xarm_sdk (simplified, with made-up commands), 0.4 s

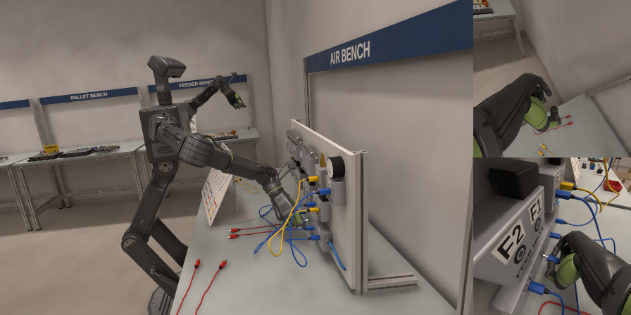R 530 -449 57, 51 3 -86, -3 -100 -5, 2, tips 18 34 106, 18 58 108, 7 44 66, -10 42 59, -21 41 53. L 407 442 411, 56 -40 -73, -21 -92 34, 14, tips 17 -27 106, 18 -67 108, 6 -43 74, -9 -41 66, -22 -39 60. Base. Camera 332 -1334 554, -1 97 -25, 99 -2 -11
right.set_servo_cartesian([529.6, -449.0, 57.3, -176.4, -30.8, -3.6])
right.set_gripper_position(15)
right.move_thumb(18.0, 34.0, 106.0)
right.move_index(18.3, 57.6, 108.3)
right.move_middle(6.7, 43.7, 66.0)
right.move_ring(-9.9, 42.3, 58.9)
right.move_little(-21.3, 41.3, 53.2)
left.set_servo_cartesian([406.6, 442.4, 411.2, 154.8, -36.7, 3.1])
left.set_gripper_position(121)
left.move_thumb(17.5, -26.7, 106.3)
left.move_index(17.6, -67.4, 107.9)
left.move_middle(6.0, -43.3, 74.2)
left.move_ring(-9.5, -40.7, 65.9)
left.move_little(-21.5, -38.6, 59.9)
base.move(0.0, 0.0, 0.0)

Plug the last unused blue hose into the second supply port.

right.set_servo_cartesian([533.5, -448.5, 60.0, -176.4, -30.9, -3.5])
right.set_gripper_position(0)
right.move_thumb(18.7, 39.0, 104.0)
right.move_index(19.3, 51.4, 105.2)
right.move_middle(6.7, 44.7, 64.0)
right.move_ring(-9.9, 42.3, 56.9)
right.move_little(-21.3, 41.3, 52.2)
left.set_servo_cartesian([407.3, 442.4, 410.9, 154.8, -36.7, 3.1])
left.set_gripper_position(117)
left.move_thumb(17.6, -26.6, 106.9)
left.move_index(17.6, -67.5, 107.9)
left.move_middle(6.0, -43.3, 74.3)
left.move_ring(-9.5, -40.8, 65.9)
left.move_little(-21.4, -38.6, 60.0)
